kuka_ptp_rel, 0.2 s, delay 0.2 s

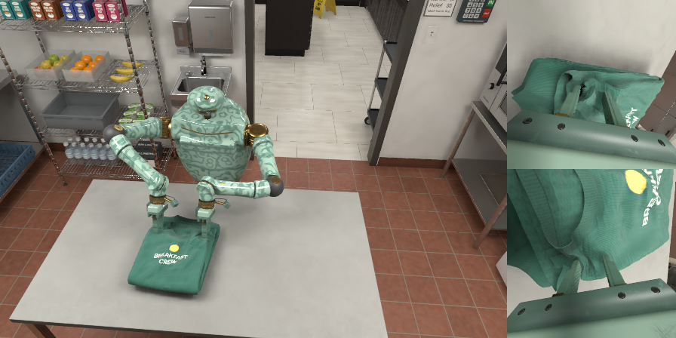R joints 133 23 -127 103 -110 64 -29, 592 -120 84, 42 0 -91, 91 0 42, 40. L joints 92 26 -75 103 96 -116 19, 583 90 80, 43 0 -90, 90 -1 43, 41. Torso joints 224. Base. Camera 1504 451 1297, -74 -12 -66, -16 99 0

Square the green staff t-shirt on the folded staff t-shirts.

R: PTP_REL {A1 -1.21, A2 -0.92, A3 0.68, A4 -4.32, A5 4.62, A6 3.23, A7 -6.48}
R: GRIP(37.3)
L: PTP_REL {A1 0.82, A2 -1.18, A3 -0.13, A4 -4.04, A5 4.51, A6 -1.12, A7 -1.63}
